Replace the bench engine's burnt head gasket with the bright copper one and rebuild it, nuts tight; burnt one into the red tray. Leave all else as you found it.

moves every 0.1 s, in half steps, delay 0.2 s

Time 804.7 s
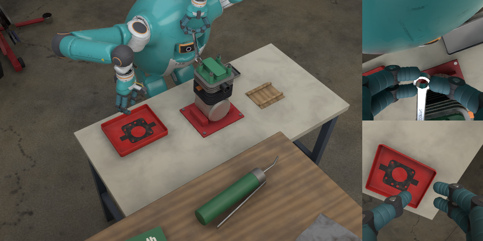C549 R453775507499600500456499410028t500477645i512522647m488522647e393737547 L510765604488599504598512515010t500515629i512489631m488487631e588702627

L504498491
L504498491
L503500489
L505500488
L504500491
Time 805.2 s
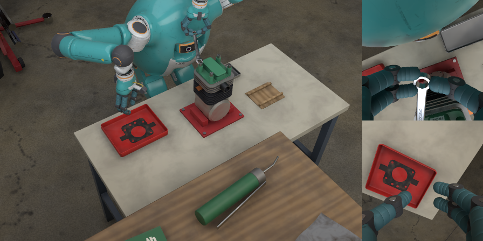C549 R453775507499600500456499410028t500477645i512522647m488522647e393737547 L511765601488599504598511514010t500515629i512489631m488487631e588702626

L503500494
hold
hold
L500498500
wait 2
L515500503500510500500
L530500504500522500500
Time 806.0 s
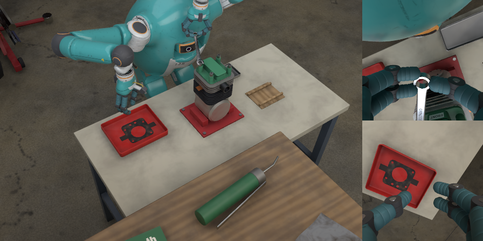C549 R453775507499600500456499410028t500477645i512522647m488522647e393737547 L512765600488599504598511515010t500515629i512489631m488487631e588703625

L539500503500528500500
L538500501500528500500
L537500500500526500500
L537500497499526498500
L538500494499528498500t500488494i500510495m500513491
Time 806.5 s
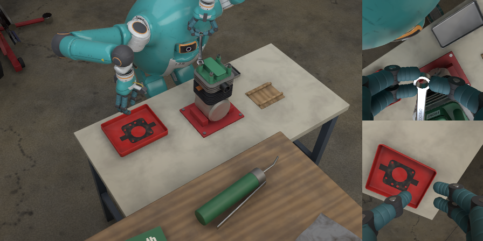C549 R453775507499600500456500410028t500477645i512522647m488522647e393737547 L519765600489599506599512496010t500515629i512489631m488487631e594707627

L537500492500528500500
L536500491500528500500
L535500489499528498500
L536498486499526498500
L536498486498526501500
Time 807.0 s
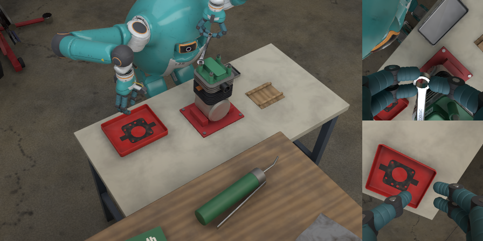C549 R453775507499600500456499410028t500477645i512522647m488522647e393737547 L529765599491599509595512471010t500515629i512489631m488487631e601713628

L535500485498528501500
L536500482500528500500
L535500480500528500500
L534500478499528498500
L531500478497528499500
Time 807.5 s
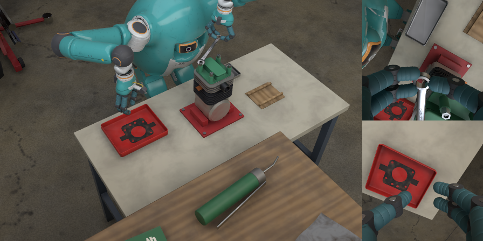C549 R453775507499600500456499410028t500477645i512522647m488522647e393737547 L538765594493599511583512446010t500515630i512489631m488487631e605720627

L530500476500526500500
L531498473500526500500
L530498471498528501500e501510495
L527500471498528501500e500508493
L526500469498528501500e498508489
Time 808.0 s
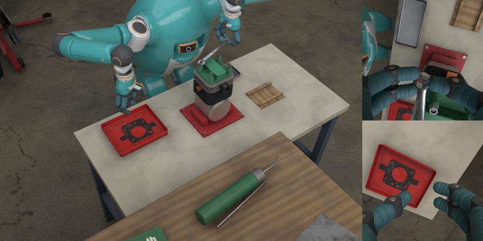C549 R452775507499600500456499410028t500477645i512522647m488522647e393737547 L545765589496599513569512429010t500515630i512489631m488487631e606723625

L524500465497528499500e495502491
L522500466497528499500e493494495
L521498465498528501500e491494492
L520498463500528500500e491494492
L519500461500528500500e488492491
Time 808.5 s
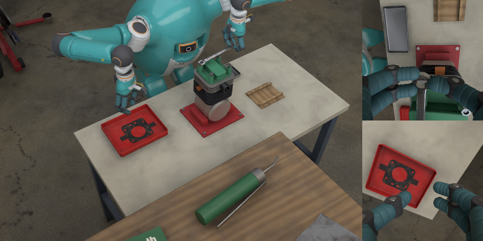C549 R453775507499600500456499410028t500477645i512522647m488522647e393737547 L551766581499599513548512413010t500515630i512488631m488486631e606724623

L517500461497528499500e486492487
L514500460498526501500e485494486
L513500458498526501500e480488486
L509500456498528501500e481494483
L507498457498528501500e481500479
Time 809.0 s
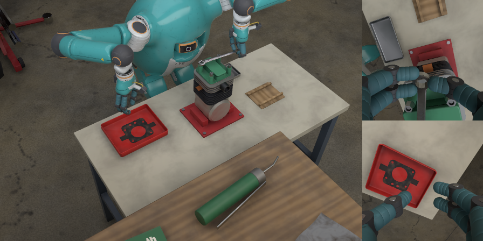C549 R453775507499600500456499410028t500477645i512522647m488522647e393737547 L555766573502599514525513404010t500514630i512488631m488486632e602723620

L505500456498528501500e479498480
L504500454498528501500e476490482
L501500453497528502500e476494479
L499500454497528502500e477502476
L497500455498528501500
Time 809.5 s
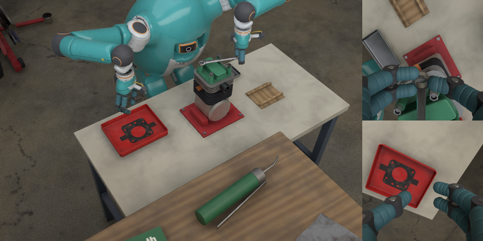C549 R453775507499600500456499410028t500477645i512522647m488522647e393737547 L556766563505599513499513401010t500514630i512488631m488486632e597721615

L496500456498526501500
L495500468498516501500
hold
Lt500491494i500512493m500515489
hold
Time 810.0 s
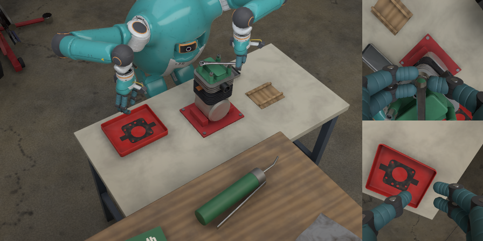C549 R453775507499600500456499410028t500477645i512522647m488522647e393737546 L556766554507599512477513404010t500513630i512487631m488485632e591722609

hold
L499500487498502501500
L499500482498506501500
L497500479498508501500
L497500479498508501500e485490495
L495500480498508501500e484486496
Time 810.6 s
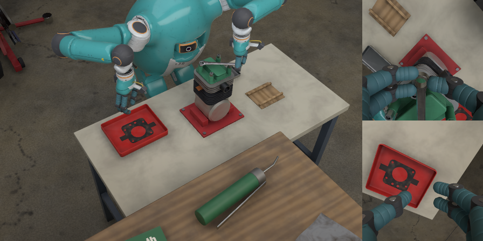C549 R453775507499600500456499410028t500477645i512522647m488522647e393737546 L555766553507599511474513404010t500514629i512487631m488485632e591722609

L495498480498508501500e484488496
L495500480498508501500
L495500480498508501500
L495498480498508501500
L494500478498508501500
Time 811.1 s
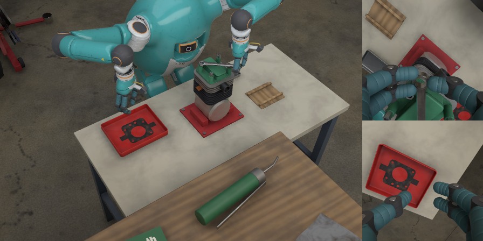C549 R453775507499600500456499410028t500477645i512522647m488522647e393737547 L555766551508599511467513407010t500513629i512487631m488485632e588720608

L493500476498508501500
L494500478498508501500
L494500481498508501500
L494500481498508501500
L493500479498508501500
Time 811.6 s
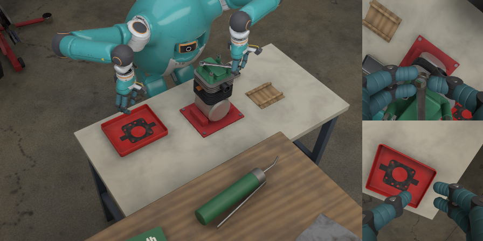C549 R453775507499600500456499410028t500477645i512522647m488522647e393737547 L554766548509599510460513409010t500513629i512487631m488485632e586721606

L493500479498508501500
L493500479498506501500
L493500479498506501500
L493500479498508501500
L491500480498508501500
